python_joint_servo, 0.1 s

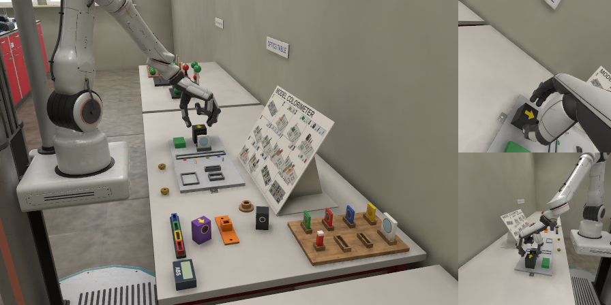R joints -49 9 127 -70 37 89, 459 330 95, 1 0 -100, 100 0 1, 61, tips 21 25 176, 34 108 178, 9 107 178, -14 58 93, -31 56 83. Torso joints 471. Base. Camera 248 -1117 592, 21 89 -40, 97 -23 -1
arm.servo_j([-0.863, 0.155, 2.222, -1.218, 0.652, 1.552])
arm.gripper.move(0.061)
arm.move_thumb(0.021, 0.025, 0.176)
arm.move_index(0.034, 0.108, 0.178)
arm.move_middle(0.009, 0.107, 0.178)
arm.move_ring(-0.014, 0.058, 0.093)
arm.move_little(-0.031, 0.056, 0.083)
torso.move(0.471)
base.move(0.000, 0.000, 0.000)

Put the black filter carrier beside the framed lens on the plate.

arm.servo_j([-0.863, 0.129, 2.212, -1.174, 0.674, 1.487])
arm.move_ring(-0.014, 0.057, 0.094)
arm.move_little(-0.030, 0.055, 0.085)
